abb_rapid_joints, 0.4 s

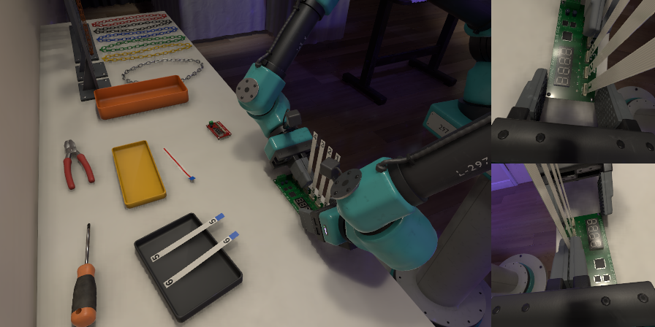R joints -1 58 82 53 63 49, 638 -40 41, -13 90 -41, 99 14 -1, 0. L joints -4 54 91 54 39 56, 642 39 24, 11 -78 -62, -99 -13 0, 59. Camera 912 395 517, -23 -72 -66, -95 30 1
T_ROB_R: MoveAbsJ [-1.1,58.2,82.4,52.8,62.5,49.4], vmax, fine, tool0;
T_ROB_R: g_MoveTo 0.0;
T_ROB_L: MoveAbsJ [-3.9,54.1,91.1,54.1,39.0,55.8], vmax, fine, tool0;
T_ROB_L: g_MoveTo 58.9;

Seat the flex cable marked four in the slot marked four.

T_ROB_R: MoveAbsJ [-0.9,58.8,82.1,52.9,62.4,49.0], vmax, fine, tool0;
T_ROB_L: g_MoveTo 40.3;
